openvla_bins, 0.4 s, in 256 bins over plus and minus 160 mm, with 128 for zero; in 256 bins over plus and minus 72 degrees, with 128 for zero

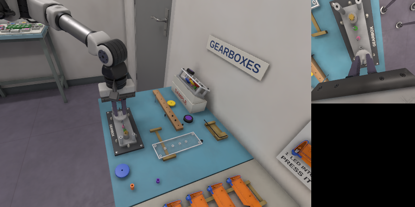R -132 31 587, -5 78 63, -94 19 -30, 18. Base. Camera 444, 5 -78 -63

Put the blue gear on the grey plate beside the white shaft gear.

129 113 115 128 128 128 42 128 128 128
